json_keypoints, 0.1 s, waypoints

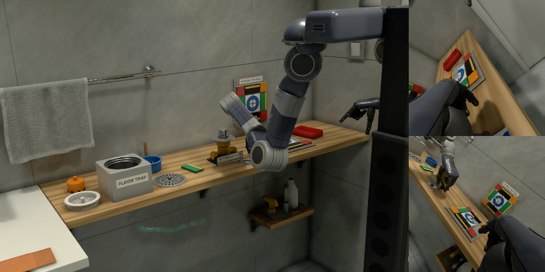R 243 -234 937, 32 19 -93, 80 46 37, 63, tips 15 -6 125, 15 100 125, 6 44 75, -10 41 66, -21 39 60. L 433 102 867, 14 -6 -99, -3 100 -6, 31, tips 15 -15 124, 15 -78 126, 6 -44 74, -10 -40 66, -22 -40 58. Base. Camera -811 1106 1400, 81 -50 -29, -54 -84 -5
{"right": {"points": [204.0, -257.1, 1047.9, 209.3, -253.5, 921.1, 276.2, -215.0, 952.3], "thumb": [14.5, -6.4, 124.6], "index": [14.6, 100.1, 125.5], "middle": [6.5, 43.6, 74.5], "ring": [-9.7, 40.5, 66.0], "little": [-21.2, 39.1, 59.8]}, "left": {"points": [416.3, 108.7, 985.8, 432.3, 127.0, 865.6, 433.8, 76.6, 868.8], "thumb": [14.8, -15.3, 124.1], "index": [15.4, -78.0, 125.7], "middle": [6.3, -43.7, 74.1], "ring": [-9.9, -40.4, 65.9], "little": [-21.8, -39.6, 58.4]}, "base": [0.0, 0.0, 0.000]}

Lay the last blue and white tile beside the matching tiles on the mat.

{"right": {"points": [205.2, -257.3, 1047.9, 210.1, -254.1, 921.1, 276.7, -215.1, 951.9], "thumb": [14.6, -6.4, 124.6], "index": [14.7, 99.2, 125.6], "middle": [6.5, 43.6, 74.6], "ring": [-9.8, 40.6, 66.2], "little": [-21.0, 39.1, 59.8]}, "left": {"points": [406.5, 148.3, 976.1, 425.1, 173.2, 857.5, 427.1, 122.4, 858.0], "thumb": [14.9, -15.4, 124.1], "index": [15.7, -77.5, 125.7], "middle": [6.3, -43.3, 73.3], "ring": [-9.9, -40.4, 65.6], "little": [-20.9, -39.6, 59.1]}, "base": [0.7, 0.7, 0.001]}
